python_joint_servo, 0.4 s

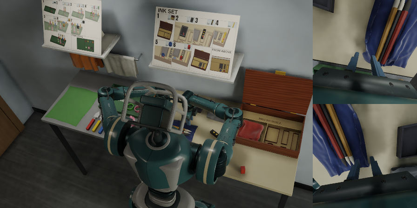R joints 76 4 -95 75 78 -81 -16, 459 44 46, -1 0 -100, 100 -4 -1, 30. L joints 80 45 -99 98 82 -73 -35, 462 199 52, 0 -4 -100, -100 0 0, 36. Torso joints 429. Base. Camera -568 -419 1512, 56 36 -75, 39 -91 -15
right.servo_j([1.325, 0.073, -1.655, 1.303, 1.365, -1.408, -0.278])
right.gripper.move(0.030)
left.servo_j([1.399, 0.777, -1.733, 1.706, 1.432, -1.282, -0.619])
left.gripper.move(0.036)
torso.move(0.429)
base.move(0.000, 0.000, 0.000)

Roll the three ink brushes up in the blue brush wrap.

right.servo_j([1.303, 0.114, -1.646, 1.336, 1.349, -1.360, -0.278])
right.gripper.move(0.027)
left.servo_j([1.376, 0.762, -1.720, 1.695, 1.439, -1.248, -0.638])
left.gripper.move(0.028)
